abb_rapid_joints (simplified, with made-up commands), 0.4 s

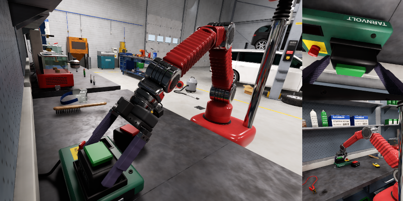R joints -13 37 79 -21 23 28, 842 146 93, 68 1 -73, -1 100 1, 128. Camera 936 452 358, -59 -74 -32, -80 60 7
MoveAbsJ [-12.6,37.2,78.7,-20.6,23.2,28.3], v10, fine, tool0;
g_MoveTo 128.0;

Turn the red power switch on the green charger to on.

MoveAbsJ [-12.8,34.6,79.5,-19.5,24.9,27.2], v60, fine, tool0;
